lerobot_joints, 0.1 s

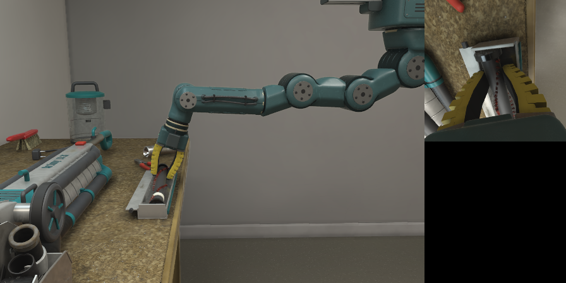R joints -6 64 16 13 -1 -75 -88, 668 -1 26, 31 1 -95, -95 -6 -31, 23. Torso joints 326. Base. Camera 553 1043 331, -3 -98 -20, -100 3 0
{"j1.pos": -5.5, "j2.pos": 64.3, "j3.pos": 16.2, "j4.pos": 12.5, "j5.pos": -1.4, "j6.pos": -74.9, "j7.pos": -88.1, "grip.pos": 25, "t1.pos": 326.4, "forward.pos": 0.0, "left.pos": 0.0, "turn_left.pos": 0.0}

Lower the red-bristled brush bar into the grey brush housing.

{"j1.pos": -5.5, "j2.pos": 65.3, "j3.pos": 15.0, "j4.pos": 12.3, "j5.pos": -1.2, "j6.pos": -74.9, "j7.pos": -88.1, "grip.pos": 5, "t1.pos": 326.4, "forward.pos": 0.0, "left.pos": 0.1, "turn_left.pos": 0.0}
